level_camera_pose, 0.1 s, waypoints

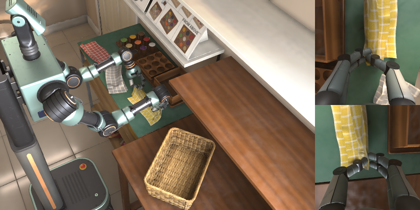R 50 1415 1197, -2 93 38, 82 -20 53, 0, tips 0 -7 142, 12 9 145, -12 10 146. L -65 1415 1357, 34 93 -17, -82 20 -53, 0, tips 0 3 142, 12 1 142, -12 -8 146. Base. Camera 1484, 2 76 65, 100 -3 0
R512854549498593538582480553000t500500500i500500500m500500500 L484854589534593483418520447000t500500500i500500500m500500500 B500500500

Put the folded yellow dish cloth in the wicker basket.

R510844548499587549582472550000t500508496i500492497m500491497 L481844588543588478418528450000t500477485i500514492m500524488
